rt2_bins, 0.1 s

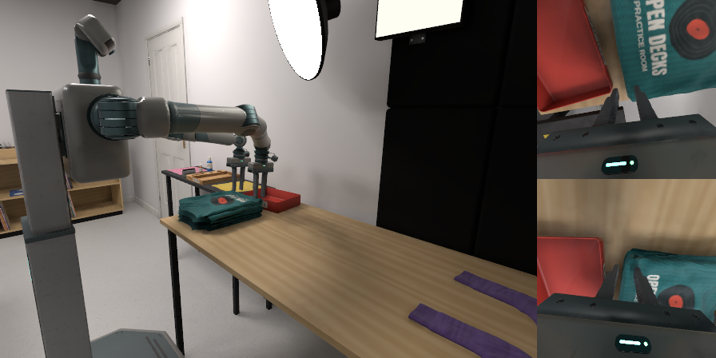R 734 -36 97, -8 0 -100, -100 0 8, 35. L 737 154 96, -8 0 -100, -100 0 8, 36. Base. Camera -174 -1165 512, 63 74 -22, 76 -65 0

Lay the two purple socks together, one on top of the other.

0 129 128 136 127 126 128 184 129 128 136 128 126 128 184 128 128 128
